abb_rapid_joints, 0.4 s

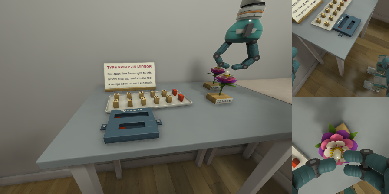R joints 69 87 -49 93 -86 91 -25, 476 -435 132, 0 1 -100, -66 -75 0, 9, tips 0 -14 129, 12 12 131, -12 12 131. L joints 21 69 24 131 -70 81 -115, 362 234 241, 28 -69 -67, -95 -32 -7, 126, tips 0 75 145, 12 -74 147, -12 -74 147. Torso joints 454. Base. Head -17 26. Camera 194 -27 209, 86 -26 -44, -29 -96 0
T_ROB_R: MoveAbsJ [69.0,87.1,-48.7,93.2,-85.7,90.9,-25.0], vmax, fine, tool0;
T_ROB_R: g_MoveTo 9.1;
T_ROB_R: Set_thumb [0.0,-14.3,129.0];
T_ROB_R: Set_index [11.5,12.1,130.6];
T_ROB_R: Set_middle [-11.5,11.8,130.6];
T_ROB_L: MoveAbsJ [21.0,69.1,24.4,131.3,-70.4,81.1,-114.5], vmax, fine, tool0;
T_ROB_L: g_MoveTo 126.1;
T_ROB_L: Set_thumb [0.0,75.1,145.4];
T_ROB_L: Set_index [11.5,-74.1,146.5];
T_ROB_L: Set_middle [-11.5,-74.1,146.5];
Set_torso [453.8];
Set_base [0.0,0.0,0.0];
Set_head [-17.1,26.0];

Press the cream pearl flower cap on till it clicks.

T_ROB_R: MoveAbsJ [68.8,86.4,-48.9,93.8,-86.2,90.5,-24.1], vmax, fine, tool0;
T_ROB_R: g_MoveTo 19.9;
T_ROB_R: Set_thumb [0.0,-18.6,129.3];
T_ROB_R: Set_index [11.5,17.7,130.6];
T_ROB_R: Set_middle [-11.5,17.3,130.6];
